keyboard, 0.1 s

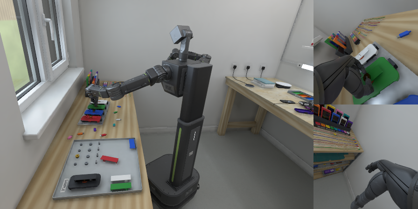R 127 442 1837, 1 100 0, -66 0 75, 81, tips 13 -11 103, 20 90 104, 5 89 105, -8 34 55, -18 33 50. L -446 681 1384, 0 100 0, 14 0 -99, 8, tips 16 -24 90, 15 -53 91, 6 -38 60, -8 -35 54, -18 -33 48. Base. Camera 1525, 3 42 91, 100 -8 0

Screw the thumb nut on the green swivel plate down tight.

R> x1 L> x8 thumb -2 -1 0
